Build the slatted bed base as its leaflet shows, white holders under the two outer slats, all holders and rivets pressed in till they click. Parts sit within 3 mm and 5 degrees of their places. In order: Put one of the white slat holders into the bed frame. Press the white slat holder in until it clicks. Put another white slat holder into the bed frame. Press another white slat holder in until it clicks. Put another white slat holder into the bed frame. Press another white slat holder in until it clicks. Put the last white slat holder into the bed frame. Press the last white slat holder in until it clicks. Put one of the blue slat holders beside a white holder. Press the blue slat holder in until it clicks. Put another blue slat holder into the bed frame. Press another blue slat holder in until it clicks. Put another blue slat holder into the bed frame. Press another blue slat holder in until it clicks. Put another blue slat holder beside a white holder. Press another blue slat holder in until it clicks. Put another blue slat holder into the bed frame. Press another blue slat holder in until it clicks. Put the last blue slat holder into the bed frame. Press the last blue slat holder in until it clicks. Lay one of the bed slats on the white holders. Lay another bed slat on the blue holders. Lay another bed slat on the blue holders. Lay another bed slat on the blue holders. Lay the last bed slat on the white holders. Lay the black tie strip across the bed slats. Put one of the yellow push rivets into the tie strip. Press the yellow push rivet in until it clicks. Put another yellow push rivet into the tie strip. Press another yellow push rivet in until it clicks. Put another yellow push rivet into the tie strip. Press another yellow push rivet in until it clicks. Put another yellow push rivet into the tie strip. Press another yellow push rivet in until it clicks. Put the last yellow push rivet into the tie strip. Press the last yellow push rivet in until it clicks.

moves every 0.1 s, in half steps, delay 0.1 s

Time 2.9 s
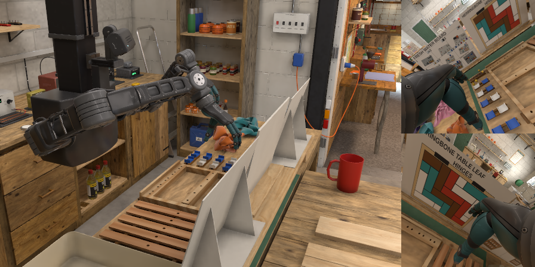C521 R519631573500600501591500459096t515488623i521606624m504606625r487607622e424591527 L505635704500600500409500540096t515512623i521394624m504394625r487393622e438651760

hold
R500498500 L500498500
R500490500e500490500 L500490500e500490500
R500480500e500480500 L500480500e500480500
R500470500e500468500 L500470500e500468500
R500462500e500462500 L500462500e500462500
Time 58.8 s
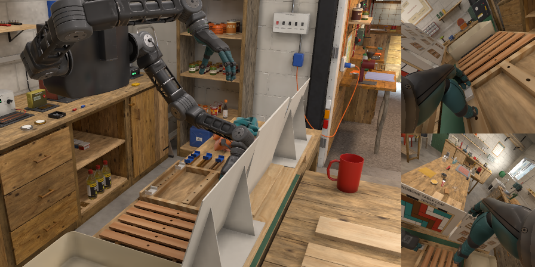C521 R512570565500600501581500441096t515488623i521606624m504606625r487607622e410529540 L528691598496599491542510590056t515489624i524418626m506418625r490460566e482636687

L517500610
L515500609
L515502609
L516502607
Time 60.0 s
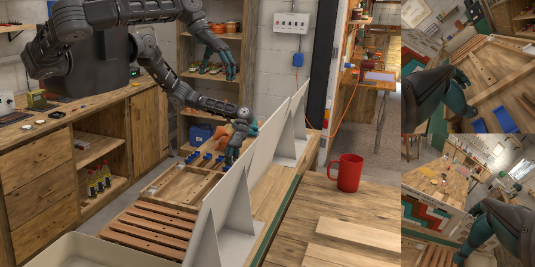C521 R512570565500600501581500441096t515488623i521606624m504606625r487607622e410529540 L538691667496600491541510591056t515489624i524418626m506418625r490460566e475631730

L516500603
L514502595
L511504579
L508508564
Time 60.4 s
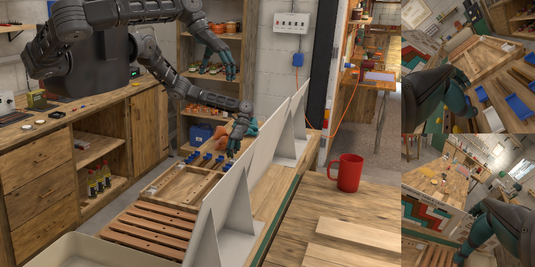C521 R512570565500600501581500441096t515488623i521606624m504606625r487607622e410529540 L542691688496600491541510591056t515489624i524418626m506418625r490460566e475627737

L505520544
L504530530
L503532515
L502524505
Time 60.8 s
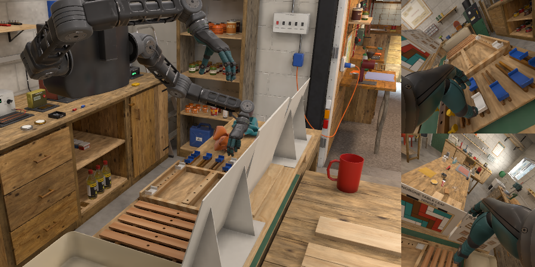C521 R512570565500600501581500441096t515488623i521606624m504606625r487607622e410529540 L543695698496600491541510591056t515489624i524418626m506418625r490460566e475625738

L500514500
hold
hold
L500500500
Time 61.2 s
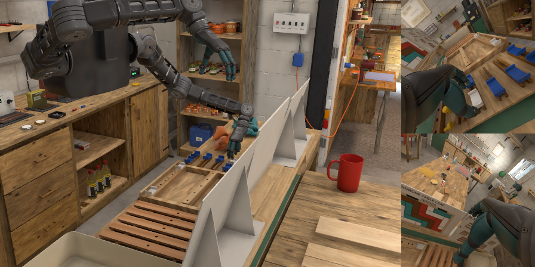C521 R512570565500600501581500441096t515488623i521606624m504606625r487607622e410529540 L543698699496600491541510591056t515489624i524418626m506418625r490460566e476626737

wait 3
L497514496
L494528494500498500500
L494532494
L498524499
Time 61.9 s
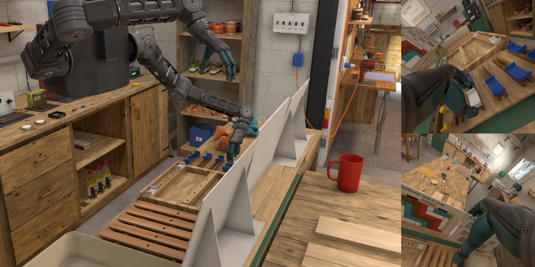C521 R512570565500600501581500441096t515488623i521606624m504606625r487607622e410529540 L542702698496600491541510591056t515489624i524418626m506418625r490460566e476627736

L502514501
hold
hold
Lt500495500i500505500m500505500
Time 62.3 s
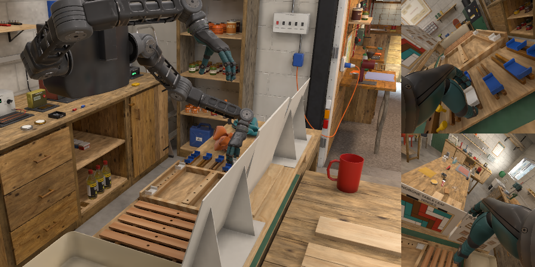C521 R512570565500600501581500441096t515488623i521606624m504606625r487607622e410529540 L543705698496600491540510591056t515489624i524418626m506418625r490460566e476628734

hold
Lt500495500i500505500m500505500
Lt500496500i500506500m500505500
Lt500496500i500506500m500505500
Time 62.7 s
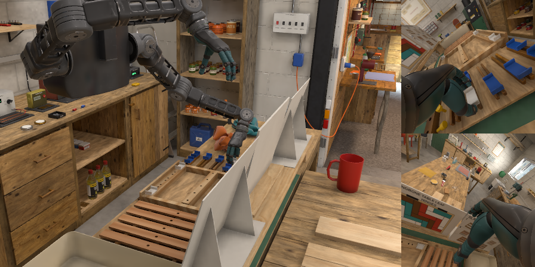C521 R512570565500600501581500441096t515488623i521606624m504606625r487607622e410529540 L543704698496600491540510591046t515484624i524423626m506423625r490460566e476628734

Lt500501500i500501500m500502500
Lt500493499i499503499m500502499
Lt501484497i499506498m500505498r500500497
Lt502478496i499510498m500508497
Lr500500497
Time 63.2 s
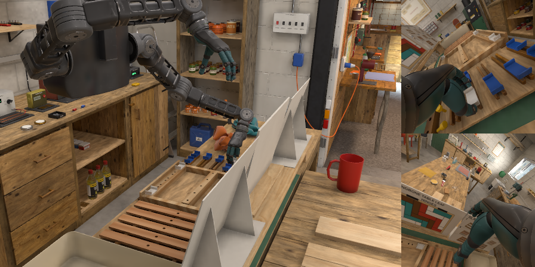C521 R512570565500600501581500441096t515488623i521606624m504606625r487607622e410529540 L543704698496600491540509591043t515483624i524425625m506425625r490460565e476628734

Li499511498m500510497r500500497
Lt501480496m500510498
Lr500500497
L500496500
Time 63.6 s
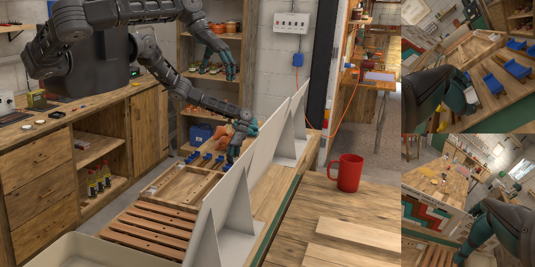C521 R512570565500600501581500441096t515488623i521606624m504606625r487607622e410529540 L543704698496600491540509591042t515482624i524426625m507425625r490460561e476628734

L500482500r500499497
L500466500
L500448500
L502440496500498500500r500499498
